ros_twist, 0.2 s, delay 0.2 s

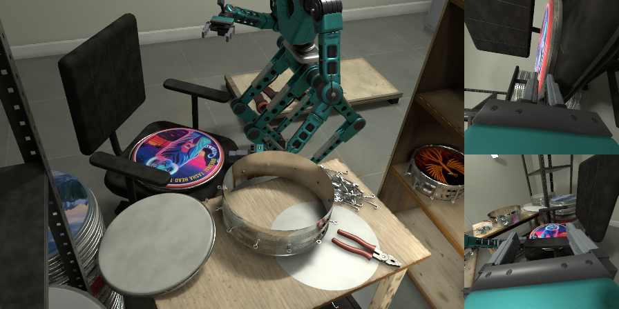R 378 -72 779, 53 84 -7, 85 -53 2, 94. L 434 362 483, 93 -36 -7, -6 2 -100, 17. Camera 852 1585 1628, -24 -71 -66, -95 30 3

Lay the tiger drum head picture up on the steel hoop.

right_twist: {linear: {x: 0.000, y: 0.000, z: 0.000}, angular: {x: 0.00, y: 0.00, z: 0.00}}
right_gripper: {position: 0.094}
left_twist: {linear: {x: 0.000, y: 0.000, z: 0.000}, angular: {x: 0.00, y: 0.00, z: 0.00}}
left_gripper: {position: 0.017}
